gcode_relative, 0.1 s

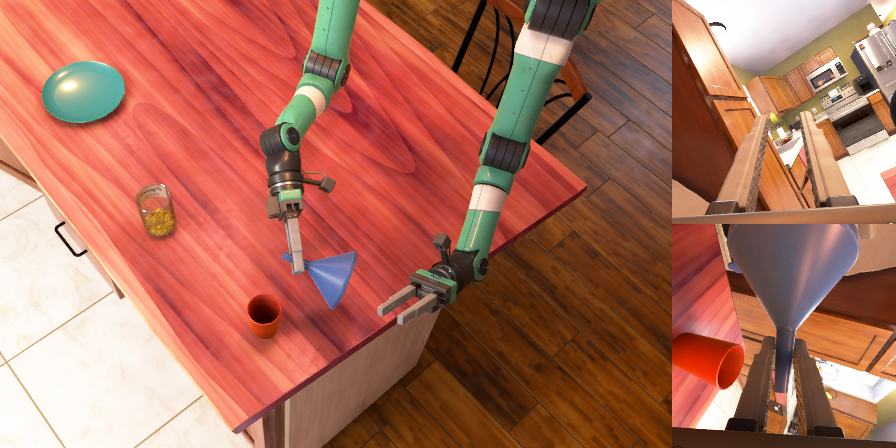R 499 -25 163, 74 58 -33, 21 27 94, 17. L 520 175 214, 86 -31 40, -13 -90 -41, 30. Base. Camera 1049 264 1355, -48 -19 -86, -47 88 6

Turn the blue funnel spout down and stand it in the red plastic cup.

T1 G91 G1 X-0.8 Y-2.9 Z0.3 A2.9 B2.0 C-1.5 S11.3
T2 G91 G1 X-3.7 Y-6.6 Z-5.0 A0.5 B0.3 C-0.5 S30.3
